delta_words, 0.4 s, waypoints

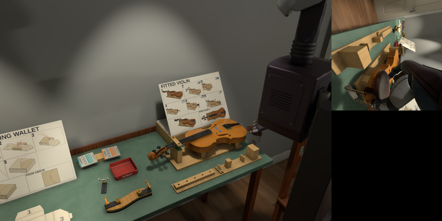R 471 778 1163, -29 74 61, -90 0 -43, 33, tips 13 8 105, 11 69 105, 5 38 53, -8 35 47, -18 36 43. Base. Camera 903, -1 49 87, 100 1 0

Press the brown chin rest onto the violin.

R left 9 up 6 away 76 tipaway 0 close 15t501532493i504469492m500500500r500501499l500500500 B500500500
